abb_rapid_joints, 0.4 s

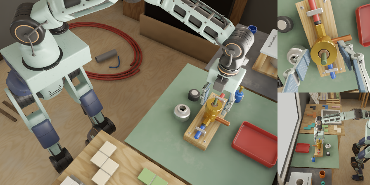R joints -52 64 -48 57 45 75 89, 587 342 118, -1 1 -100, 98 21 0, 66. Torso joints 357. Base. Camera 800 -220 851, -46 43 -78, 68 73 0
MoveAbsJ [-51.9,64.2,-47.9,56.9,44.5,74.6,89.5], vmax, fine, tool0;
g_MoveTo 66.3;
Set_torso [357.2];
Set_base [0.0,0.0,0.0];

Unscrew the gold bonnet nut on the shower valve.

MoveAbsJ [-51.8,64.2,-47.9,56.9,44.4,74.6,89.4], vmax, fine, tool0;
g_MoveTo 19.7;
